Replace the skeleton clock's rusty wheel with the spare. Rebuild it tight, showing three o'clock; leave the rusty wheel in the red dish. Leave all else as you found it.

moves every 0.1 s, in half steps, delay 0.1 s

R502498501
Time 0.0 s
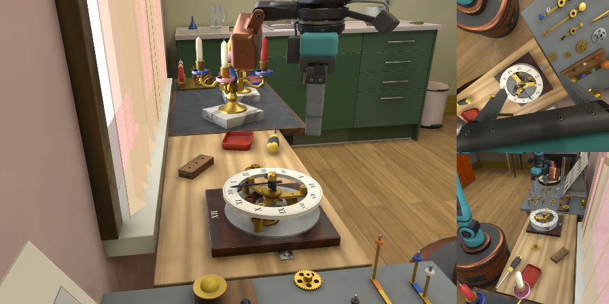C523 R532547386500600500474500403110

E509510
E531536
R502496501 E559569
E581595
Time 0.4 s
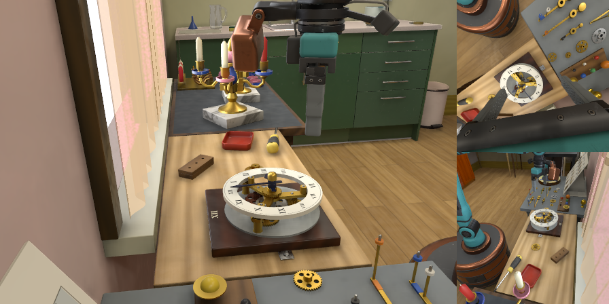C523 R532547386500600500474500403110

E588602
E575587
E549556
hold
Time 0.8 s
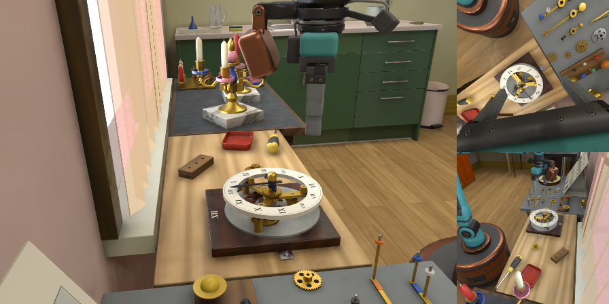C523 R532547386500600500474500403110

hold
hold
hold
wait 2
R493498514500530500460
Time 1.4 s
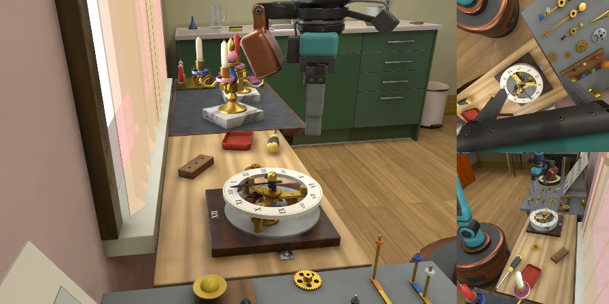C523 R532547386500600500474500403110

R482498526500560500460
R472498538500588500460
R469498543500600500460
R468498546500606500462
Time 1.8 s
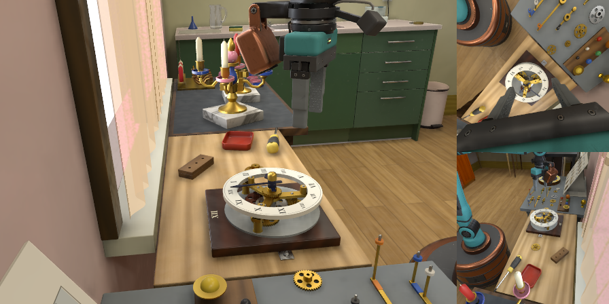C523 R529547390500600500447500415066

R469498546500608500500
R469504545502608501500
R468510544502608501500
R471522539502608501500
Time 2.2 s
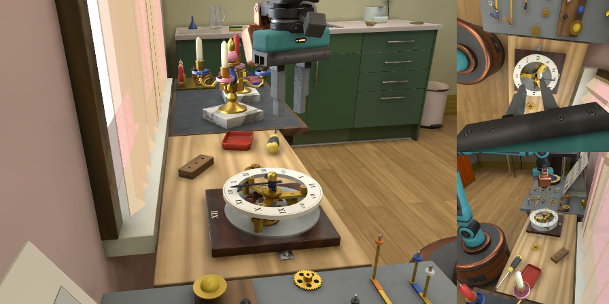C523 R523548399500600500403500475028

R474532534500608500500
R482542526500608500500
R487546520500606500500
R493548515500604500500
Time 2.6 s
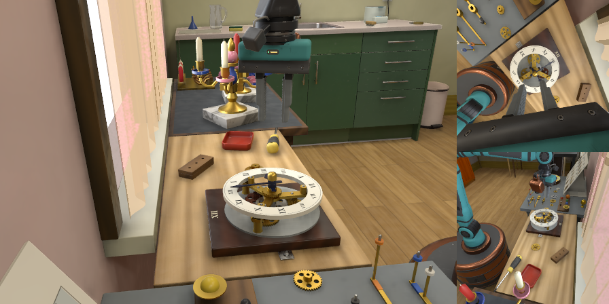C523 R518553404500600500406500533028

R494548510500600500500
R499542506500584500500
R500532503500564500500
R503516502500538500500
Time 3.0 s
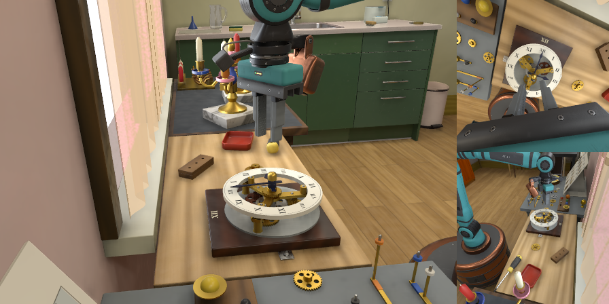C523 R517563406500600500446500584028

hold
hold
hold
hold
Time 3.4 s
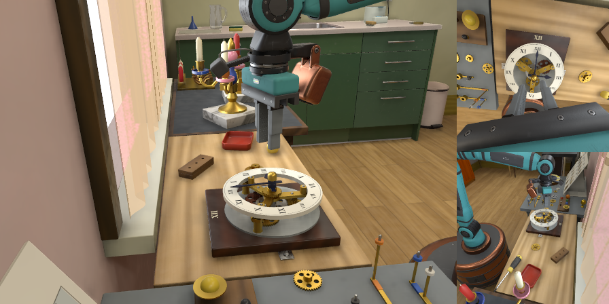C523 R517564406500600500456500590028

R502498501
R504496502
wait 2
R512496508
R519500511500502500500
R519512511
